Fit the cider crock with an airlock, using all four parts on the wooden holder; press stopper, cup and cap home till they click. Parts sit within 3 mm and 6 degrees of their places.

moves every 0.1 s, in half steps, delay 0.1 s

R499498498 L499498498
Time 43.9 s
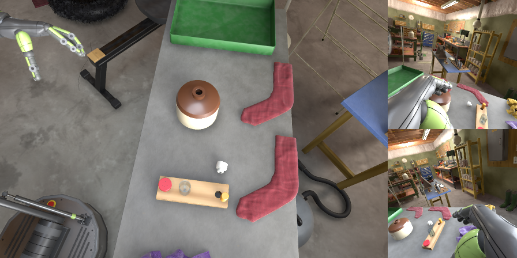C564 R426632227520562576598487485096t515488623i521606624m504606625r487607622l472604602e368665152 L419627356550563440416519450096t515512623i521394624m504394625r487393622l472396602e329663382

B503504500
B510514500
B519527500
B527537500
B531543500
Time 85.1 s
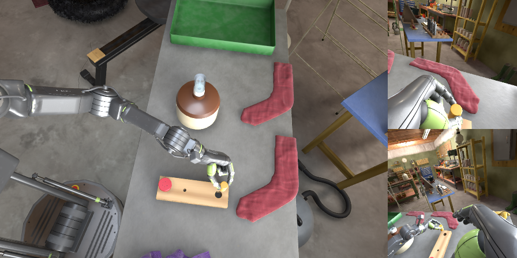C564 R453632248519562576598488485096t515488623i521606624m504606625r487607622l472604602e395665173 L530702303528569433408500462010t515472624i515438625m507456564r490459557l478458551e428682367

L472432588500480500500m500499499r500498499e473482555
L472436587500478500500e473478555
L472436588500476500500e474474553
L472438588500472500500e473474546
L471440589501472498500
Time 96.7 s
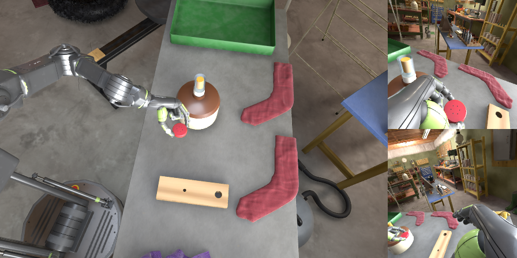C564 R453632248519562576598488485096t515488623i521606624m504606625r487607622l472604602e396665173 L494680342541573445421499439026t515482624i514426625m507455562r490457556l478459551e398673398

L525446583500464500500
L528448588500466500500
L529452590500470500500
L529460590501476498500e513478506
L527478583e503488505
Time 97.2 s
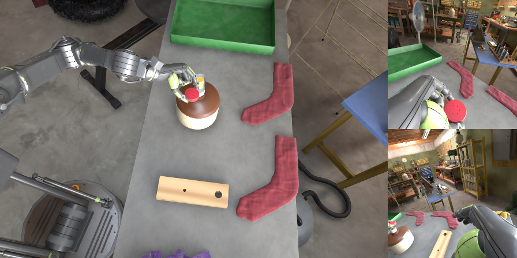C564 R453632248519562576598488485096t515488623i521606624m504606625r487607622l472604602e395665173 L503667367556573461445498417026t515482624i514426625m507455562r490457556l478459551e403665400

L522494571500496500500e497496503
L513508546
L504516520
hold
L498502499
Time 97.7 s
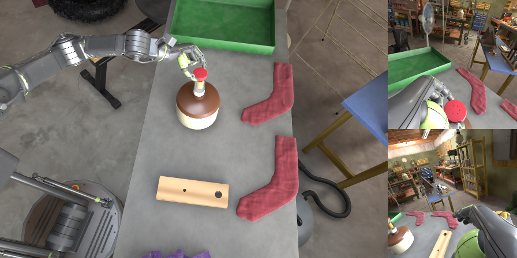C564 R453632248519562576598488485096t515488623i521606624m504606625r487607622l472604602e395665173 L509667383558573464449498414026t515482624i514426625m507455562r490457556l478459551e402664401

hold
L497498497
L497498497
L499502496502498499500
L500508494504500499500t500482497i503517497
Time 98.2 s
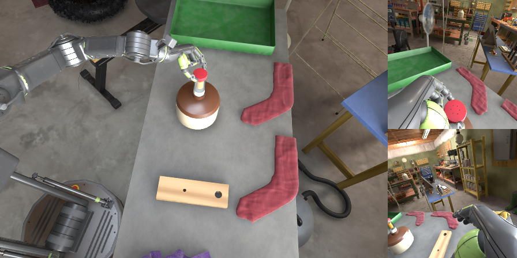C564 R453632248519562576598488485096t515488623i521606624m504606625r487607622l472604602e395665173 L509667383559573465450499414026t515482624i514426625m507455562r490457556l478459551e402665401

L499512496
L499514498502500501500
L496514499t501489498i501512498l500499500
L496512499t501493499i500508499
L498506499m500500501
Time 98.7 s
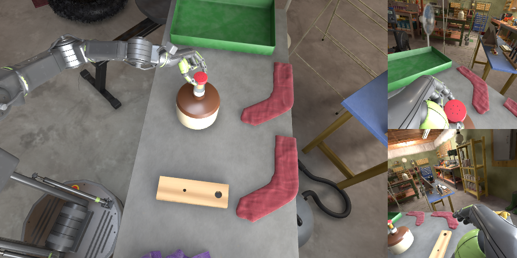C564 R453632248519562576598488485096t515488623i521606624m504606625r487607622l472604602e395665173 L509672383559574466450500413026t513481624i515426626m507455562r490457556l478458551e401666400

Lt502493499
Lr500500501l501501501
Lt500493499
Lt500494499i501506499
Lt500498500i500502500r500500499l500499499
Lt500501500i500499500
Lt500503500i500497500
Lt500505500i500495500
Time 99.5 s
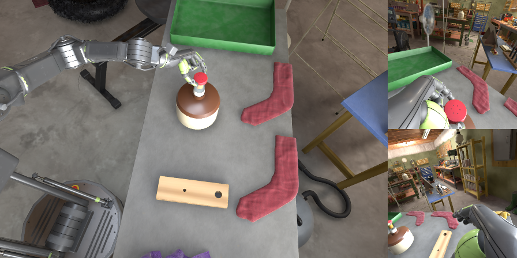C564 R453632248519562576598488485096t515488623i521606624m504606625r487607622l472604602e395665173 L510672383559574466450500413028t515483624i515425626m507455563r490457556l478458551e401667400

Lt500505500i500494500m500501505r500500503l500502503
Lt500503500i500496500m500502507r500501504l501503504
Lt500501500i500499500m500502508r500502507l500502504
L497494497500500500500m500500506r500501504
L497486497499500502500r499499503l500500502
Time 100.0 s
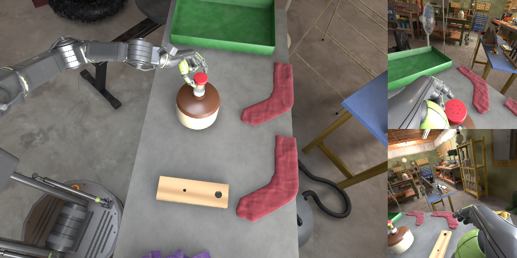C564 R453632248519562576598488485096t515488623i521606624m504606625r487607622l472604602e395665173 L510672383559574466450500413035t515488624i515419626m507457570r490458560l478460554e401667400

L497476497503500505500r500500502
L498468493507502517500r500500502l501500502
L498466487511502526500m500500501e543434509
L494474486514500531500r500500502l500500502e549446498
L489484482513500533500r500501501l500500502
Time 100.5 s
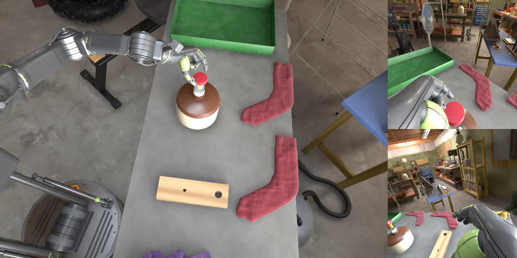C564 R453632248520562576598488485096t515488623i521606624m504606625r487607622l472604602e395665173 L509667381549582470449499414036t515488624i515419626m507456574r490459564l479460557e407657402

L487490479513500533500r500501501
L489496476513502533500r500501501
L491504474510502528500l501500501e546498472
L492512479509500519500e528492483
L493516489505500510500e509490497
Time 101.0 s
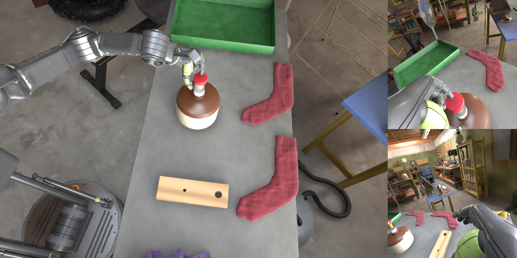C564 R453632248519562576598488485096t515488623i521606624m504606625r487607622l472604602e395665173 L506667376522595480450494414035t515488624i515419626m507456574r490460566l478461559e421652396

L495518496e496492505
L495528496e492498506
L497536495i499501500e493504504
L497542495e493504504
L498546493
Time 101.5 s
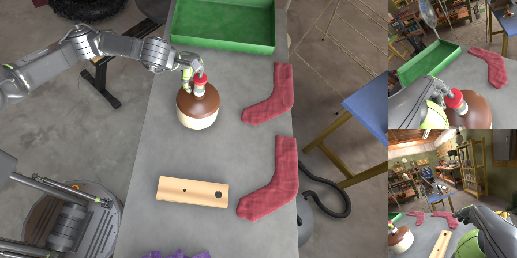C564 R452632248520562576598487485096t515488623i521606624m504606625r487607622l472604602e395665173 L505669375521597485450497413036t515488624i516418625m507456574r490460566l479461560e421650397

L499548496
L501546496i498503500
L501540496
L501532498i497504501
L501522498
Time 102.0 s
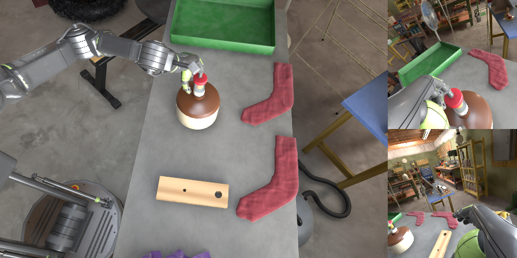C564 R452632247520562576598487485096t515488623i521606624m504606625r487607622l472604602e395665173 L505669375523596486450499413036t515488624i516417624m507456574r490460566l479461560e420650397

L501514498i497504501
L498506499i497504501
L498498499
L496492499i499504500
L494488498
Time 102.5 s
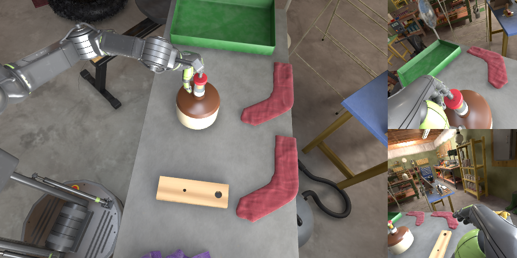C564 R453632248519562576598488485096t515488623i521606624m504606625r487607622l472604602e396665173 L506668375519597484450496414035t515488624i514419626m507456574r490460566l479461560e421649396

L496488499
Li501498500
hold
Li501497500
hold
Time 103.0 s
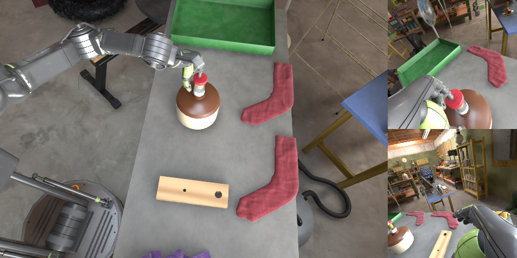C564 R453632248519562576598487485096t515488623i521606624m504606625r487607622l472604602e395665173 L505667375518597483450494414035t515488624i514420626m507456574r490460566l479461560e422649396

hold
L497496497
hold
L497498497
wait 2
L496496499
L496500499
L496508499
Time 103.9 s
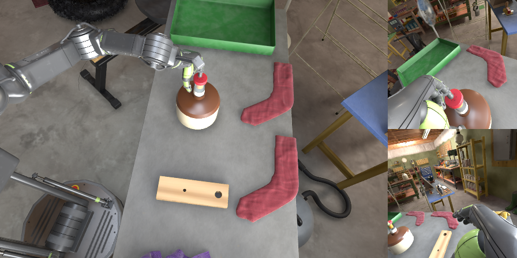C564 R453632248519562576598488485096t515488623i521606624m504606625r487607622l472604602e395665173 L505667375518597483450494414035t515488624i515419626m507456574r490460566l479461560e422649396

L497514497
L497518497
L497526495
L497536495
L499544496i500501500
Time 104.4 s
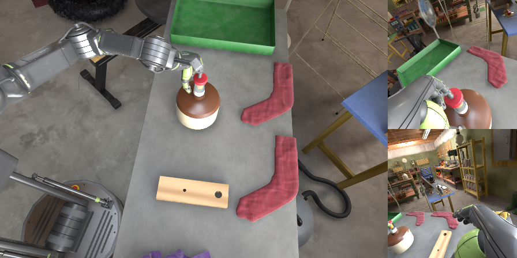C564 R452632248520562576598487485096t515488623i521606624m504606625r487607622l472604602e395665173 L505668375520597484450496413036t515488624i515419625m507456574r490460566l479461560e420649397

L500550494
L500552494
L502552494
L507504504499500502500
Li498502501
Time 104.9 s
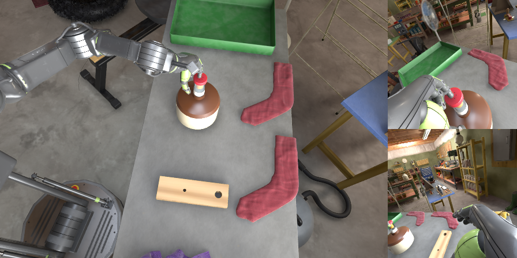C564 R452632247520561576598487485096t515488623i521606624m504606625r487607622l472604602e395665173 L505669375523596486450500413036t515488624i516418624m507456574r490460566l479461560e419649398

L505504504
L496504499i500499500
hold
L497502497i500497501
L498500499
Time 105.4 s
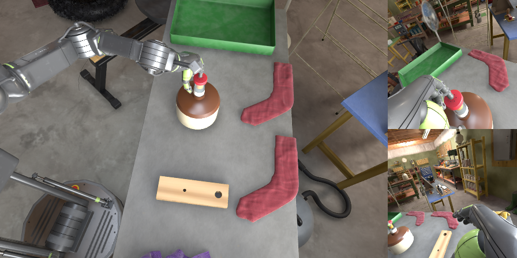C564 R453632248519562576598488485096t515488623i521606624m504606625r487607622l472604602e396665173 L506669375523596487450500413035t515488624i515420625m507456574r490460566l479461560e420649398

L498498499498500501500
L498492499i500498500
L494480500t500507500i500491499
L481460501498500499500t500513500i500486499
L465448500497500495500i500489500
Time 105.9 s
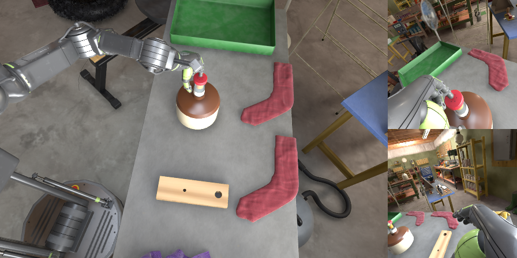C564 R453632248519562576598488485096t515488623i521606624m504606625r487607622l472604602e395665173 L506667375522596486451499413038t515489624i515416626m507456574r490460566l479461560e420649398

L451456502494500486500i500495500
L444468504490500478500
L448474501487500475500
L456480495487502475500
L457486496486502477500
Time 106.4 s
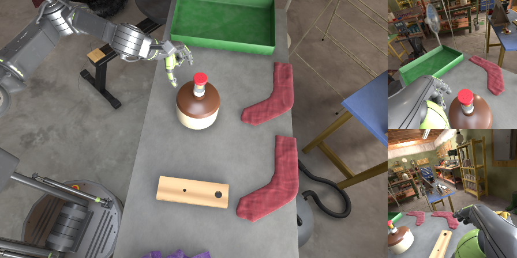C564 R453632248519562576598487485096t515488623i521606624m504606625r487607622l472604602e395665173 L494658377536591479451499413055t515501624i515406625m507456574r490460566l479461560e403630408

L452490500485500474500
L440492505483498472500
L440496505486500477500
L453498503492500485500
L473498500496500493500
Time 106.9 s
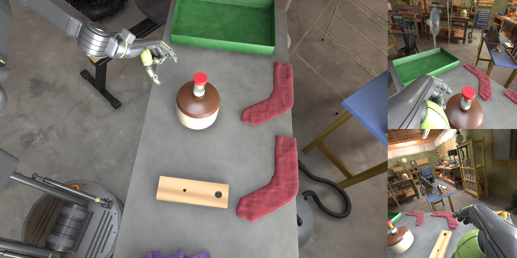C564 R453632248519562576598488485096t515488623i521606624m504606625r487607622l472604602e395665173 L481656376555577468451499413055t515501624i515406625m507456574r490460566l479461560e377605407

L488498498
hold
hold
hold
hold
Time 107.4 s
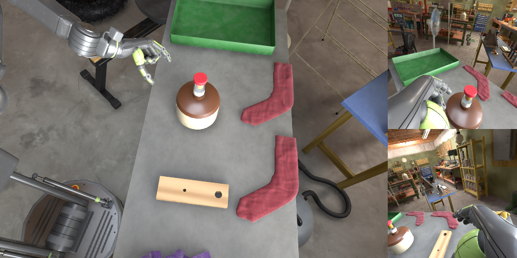C564 R453632248519562576598488485096t515488623i521606624m504606625r487607622l472604602e396665173 L478656376558574466451499413055t515501624i515406625m507456574r490460566l479461560e372603407

hold
hold
hold
hold
hold
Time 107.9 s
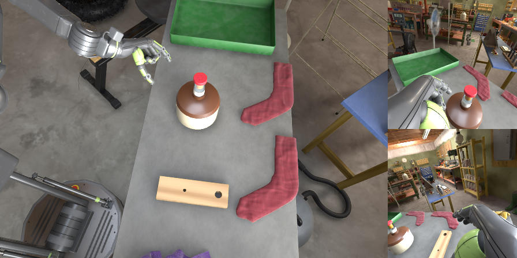C564 R453632248519562576598488485096t515488623i521606624m504606625r487607622l472604602e395665173 L478656376558574466451499413055t515501624i515406625m507456574r490460566l479461560e372603407

hold
hold
hold
hold
hold
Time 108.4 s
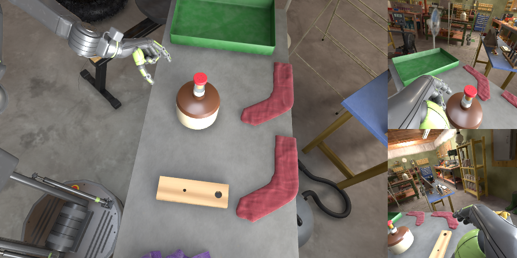C564 R453632248519562576598488485096t515488623i521606624m504606625r487607622l472604602e395665173 L478656376558574466451499413055t515501624i515406625m507456574r490460566l479461560e372603407

done
